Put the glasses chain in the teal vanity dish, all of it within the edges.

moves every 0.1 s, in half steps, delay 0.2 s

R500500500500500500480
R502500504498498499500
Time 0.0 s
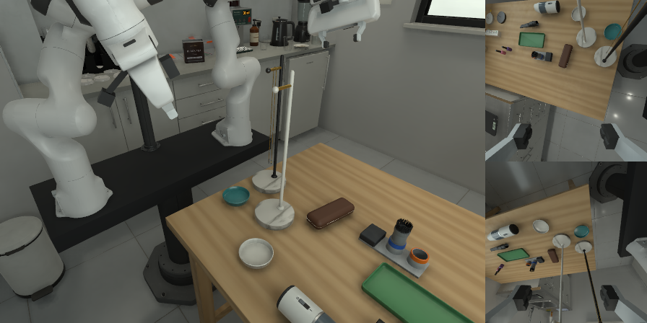C533 R460557389533593514461499592080e376517481 L569540466500590457426529561080e479503569

R506498510495492497500
R511496521491484492500
R518496529486476489500
R525494540476466486500
R531492553469456482500
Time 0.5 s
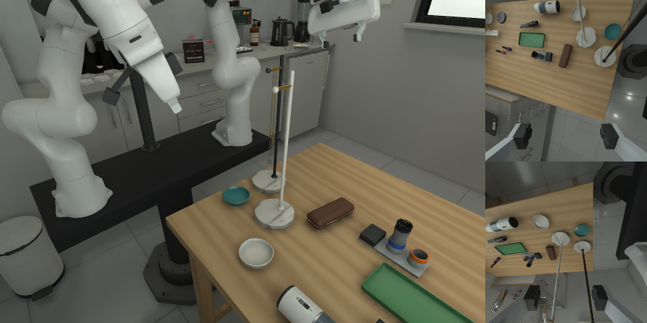C533 R462556392535593512453506588060e375517482 L569540466500590457426529561080e479503569

R535492563465450481500e464526541
R538492565460448481500e464528541
R542490567457448482500e461526535
R540490566455448485500e462524529
R540492566453450486500e466524526
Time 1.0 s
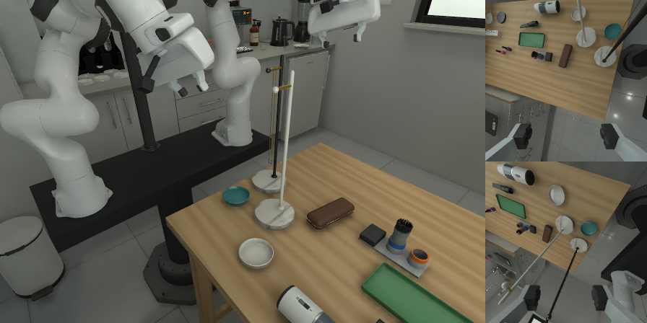C533 R472554408548588501424541550060e366523492 L569540466500590457426529561080e479503568

R542492567453452486500e470524524
R542492567451454489500
R543494565450454491500
R543492565447456492500
R544492563446458493500e493520516
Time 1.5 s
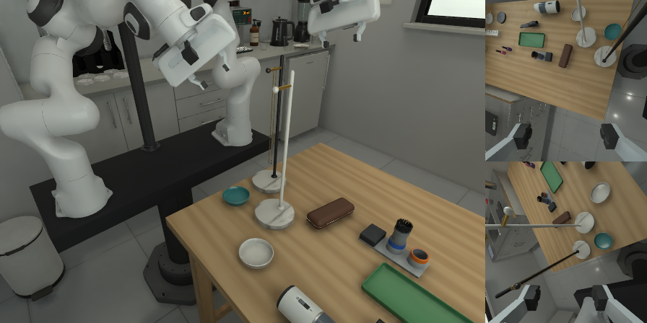C533 R484552426560579488420559485060e357529499 L569540466500590457426529561080e479503569

R545494566444458497500e499520518
R544496563443460499500e502518515
R543496561444464500500e506516513
R545498557444466500500e513516513
R541500548452470499500e516516512
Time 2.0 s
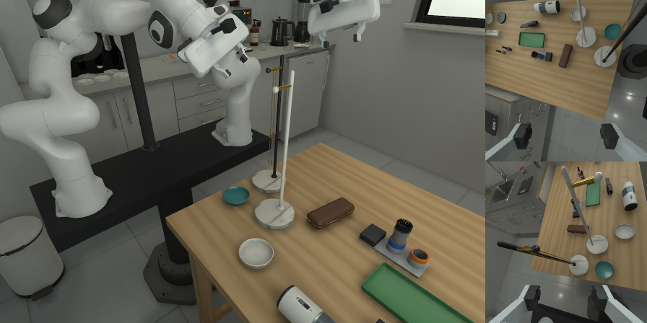C533 R496550444570567475441536428060e355534503 L569539466501590457426529561080e479503569

R533500538462478501500e515514509
R523500528472486500500
R516500516481490500500
R508500510
R502500501498498499500
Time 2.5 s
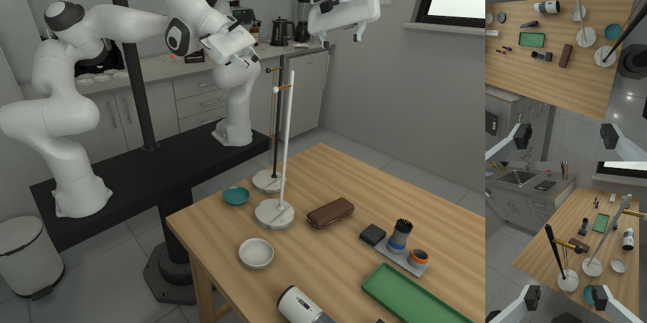C533 R505550455576557467459502409060e358538506 L569540466501590457426529561080e479503569

hold
hold
R503502499500502500460
R505504499500502500460
R512508495500500500460
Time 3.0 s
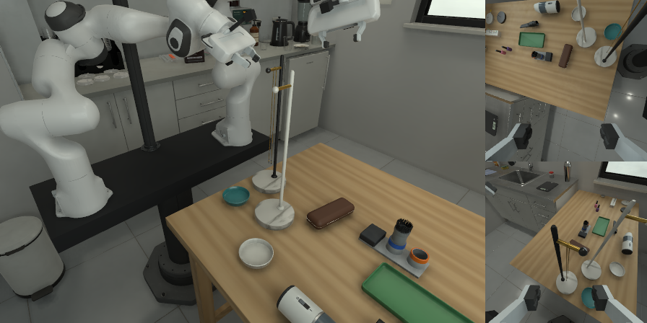C533 R506550456576556467460500408060e359538506 L569540466501590457426529561080e479503569

R520516491
R529524487
R533528487500498500465
R534526485
R529522487
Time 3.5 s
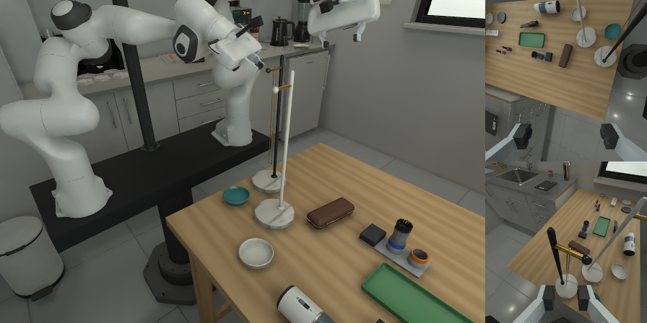C533 R511554454576556467460500408020e364537505 L569539466501590457426530561080e479503569

R525520489
R518516492
R516510493
R512506495
R508508495
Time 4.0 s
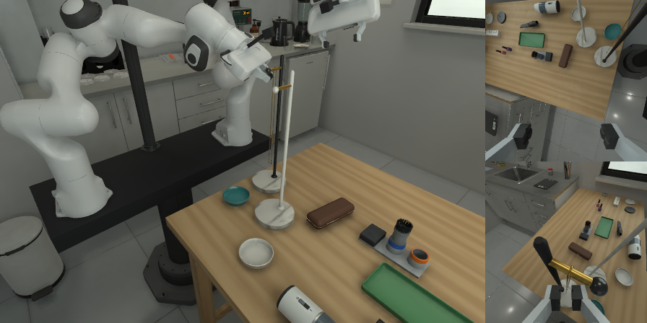C533 R519560450576556467461500408012e372535502 L569540466501590457426529561080e479503569

R504504498
hold
hold
R500500500500500500488
hold
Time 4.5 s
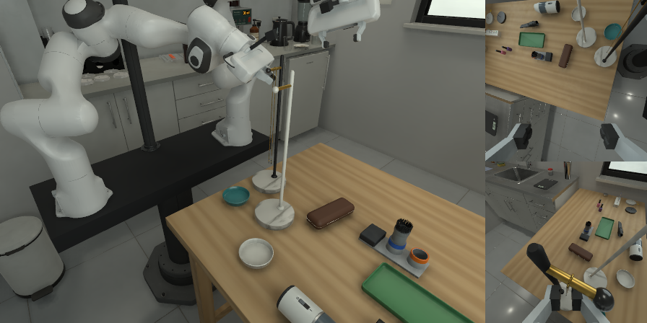C533 R520561450576556467461500408012e375535501 L569540466501590457426529561080e479503569

hold
hold
hold
hold
hold
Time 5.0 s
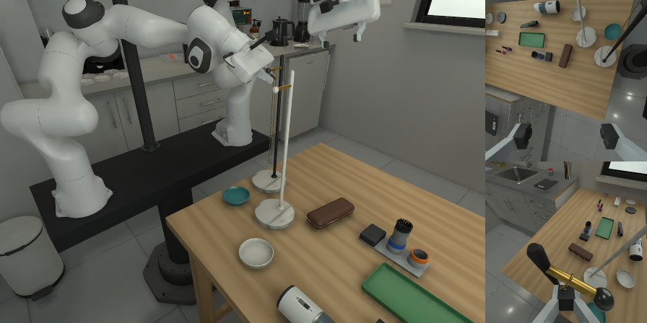C533 R520561450576556467461500408000e375535501 L569540466501590457426529561080e479503569

hold
hold
hold
hold
hold
